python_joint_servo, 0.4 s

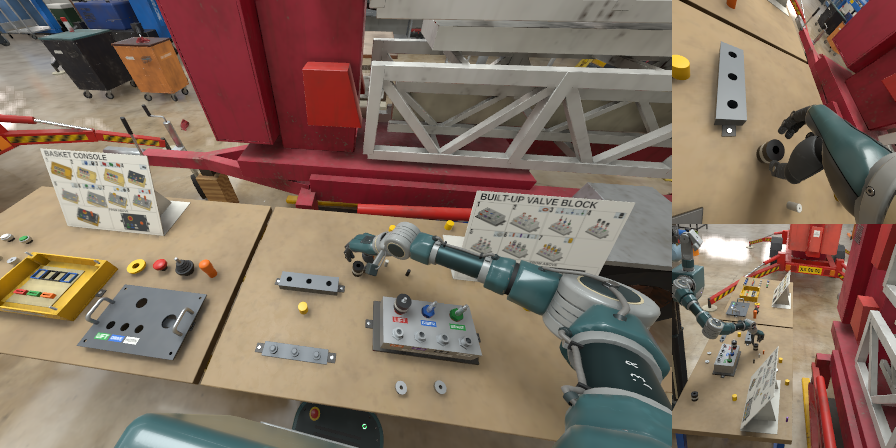R joints 64 35 -93 94 65 -37 2, 520 15 65, 1 1 -100, 49 87 1, 45, tips 15 17 124, 24 77 126, 7 77 125, -10 40 66, -21 39 59. Torso joints 830. Base. Camera 131 12 698, 64 13 -76, 19 -98 0
arm.servo_j([1.120, 0.614, -1.616, 1.638, 1.140, -0.649, 0.041])
arm.gripper.move(0.045)
arm.move_thumb(0.015, 0.017, 0.124)
arm.move_index(0.024, 0.077, 0.126)
arm.move_middle(0.007, 0.077, 0.125)
arm.move_ring(-0.010, 0.040, 0.066)
arm.move_little(-0.021, 0.039, 0.059)
torso.move(0.830)
base.move(0.000, 0.000, 0.000)

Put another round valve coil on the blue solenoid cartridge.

arm.servo_j([1.085, 0.596, -1.623, 1.591, 1.130, -0.613, 0.016])
arm.gripper.move(0.044)
arm.move_thumb(0.015, 0.018, 0.124)
arm.move_index(0.024, 0.075, 0.126)
arm.move_middle(0.007, 0.076, 0.125)
